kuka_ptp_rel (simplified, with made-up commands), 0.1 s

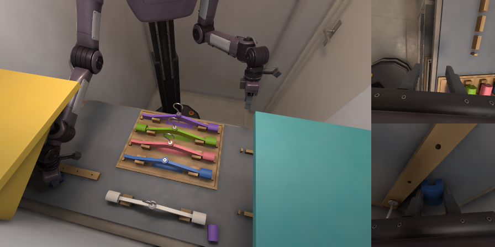R joints 27 21 16 43 16 -59 38, 533 -596 890, 11 -40 -91, 96 26 0, 35. L joints -7 -8 17 114 -19 -90 63, 452 278 1002, 27 0 -96, 85 -47 24, 48. Torso joints 926. Base. Camera 852 -120 1595, -52 14 -84, 27 96 -1

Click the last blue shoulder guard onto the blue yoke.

R: PTP_REL {A1 -0.53, A2 -0.08, A3 -0.13, A4 1.78, A5 0.45, A6 -1.30, A7 -0.30}
R: GRIP(25.3)
L: PTP_REL {A1 0.00, A2 -0.03, A3 0.05, A4 0.01, A5 -0.01, A6 0.01, A7 -0.05}
